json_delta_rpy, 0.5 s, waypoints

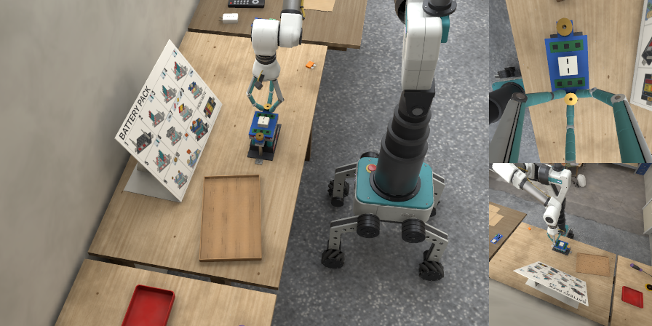R 475 126 900, 0 0 -100, 79 -61 0, 22, tips 0 -17 199, 14 9 199, -16 9 199. Base. Camera 269 1323 2176, 15 -60 -79, -98 -17 -6

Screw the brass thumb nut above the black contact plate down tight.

{"arm": {"position": {"x": -0.1, "y": 0.1, "z": 0.3}, "rotation": {"roll": 0.0, "pitch": 0.2, "yaw": -32.0}, "grip": 0.04, "thumb": {"thumb_x": 0.0, "thumb_y": 1.8, "thumb_z": -0.5}, "index": {"index_x": -4.8, "index_y": -0.5, "index_z": -1.2}, "middle": {"middle_x": 5.4, "middle_y": -4.2, "middle_z": -1.9}}, "base": {"forward": 0.0, "left": -0.1, "turn_left": 0.0}}
